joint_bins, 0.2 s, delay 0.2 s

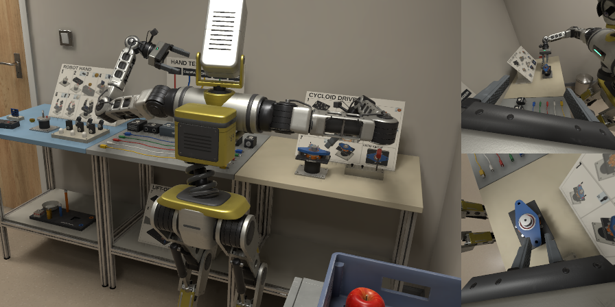R joints 72 82 -71 103 -64 73 -61, 413 -322 131, 12 53 -84, 97 -22 0, 28. L joints 33 67 18 104 -41 91 -59, 340 291 404, 19 -94 -28, -90 -6 -43, 110. Torso joints 361. Base. Camera -1311 -551 704, 88 33 -35, 36 -93 3

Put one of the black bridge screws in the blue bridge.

131 114 126 103 101 144 115 65 128 128 128 128 128 128 128 255 128 128 128 128
